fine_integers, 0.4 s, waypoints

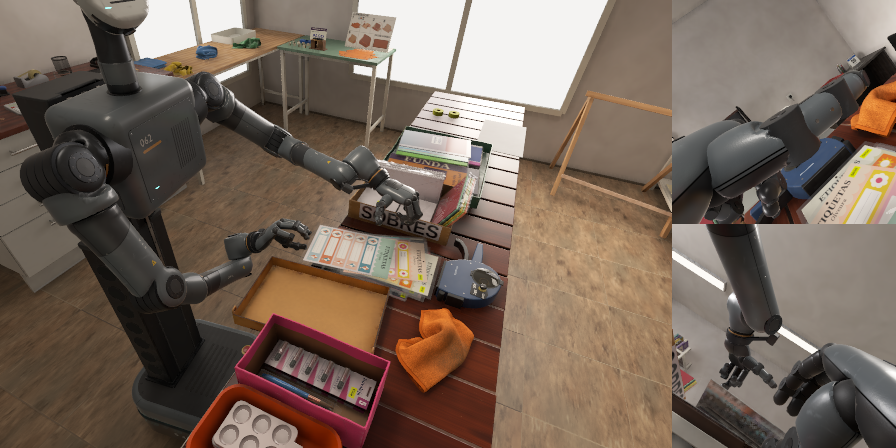R 414 105 962, 98 0 -19, 19 0 98, 32, tips 17 22 123, 26 71 125, 6 71 125, -13 40 67. L 696 158 1045, 44 -17 -88, -81 33 -47, 0, tips 118 -40 51, 23 -33 79, 6 -40 107, -13 -38 59. Base. Camera 685 -645 1662, -18 76 -63, 96 27 4
41359,10496,96167,13423,13517,11151,3243,1688,2190,12325,2572,7104,12470,560,7062,12473,-1308,3997,6662,69637,15820,104544,-15625,23270,-5825,0,11772,-4003,5086,2345,-3312,7914,560,-4005,10696,-1302,-3764,5947,0,0,0

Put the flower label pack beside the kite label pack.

44148,10541,96050,13437,13486,11093,2078,1692,2651,12328,2540,6274,12472,560,6241,12477,-1310,3997,6671,69662,15852,104466,-15630,23268,-5822,0,11714,-4003,5102,2321,-3292,7937,560,-4015,10669,-1272,-3775,5961,1,0,2
